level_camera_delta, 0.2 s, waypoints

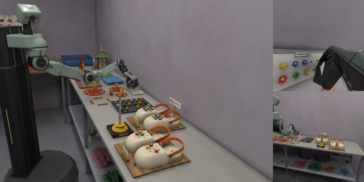R -17 622 1887, 0 100 0, 95 0 -32, 3, tips 22 39 129, 24 69 131, 8 54 77, -13 50 69. Base. Camera 667, 1 33 95, 100 -4 0

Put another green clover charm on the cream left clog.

R483442485500474501497t501504498i501496498m500499501r500500500 B500500501
